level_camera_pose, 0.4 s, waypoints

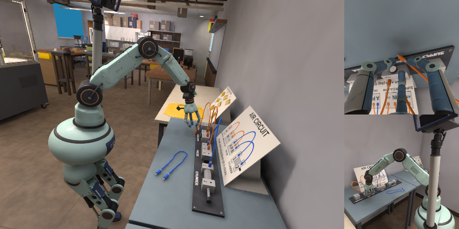R 187 496 984, 25 96 -15, 82 -12 56, 30, tips 0 -23 147, 20 11 147, -20 12 147. Base. Camera 572, 4 41 91, 100 -10 0
R547624496525596485582488556030t500500500i500500500m500500500 B500500500

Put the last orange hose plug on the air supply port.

R545631500513592463586508550030m499500500
